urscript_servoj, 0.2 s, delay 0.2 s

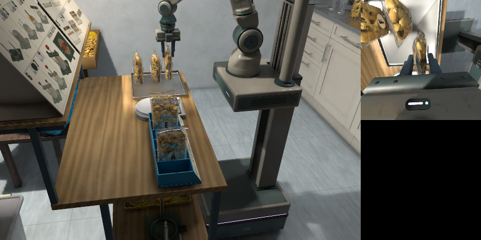R joints 5 14 -21 129 8 37 57, 395 -150 175, 0 0 -100, -100 -2 0, 35. Torso joints 594. Base. Camera 601 1286 747, -16 -82 -55, -98 18 1
servoj([0.0866, 0.2508, -0.3690, 2.2590, 0.1433, 0.6522, 0.9900])
rq_move(174)
set_torso([0.594])
set_base([0.000, 0.000, 0.0000])

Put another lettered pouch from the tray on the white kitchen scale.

servoj([-0.1138, 0.2731, -0.2985, 2.2194, 0.1182, 0.6648, 1.2165])
rq_move(181)
set_base([0.000, 0.000, -0.0002])
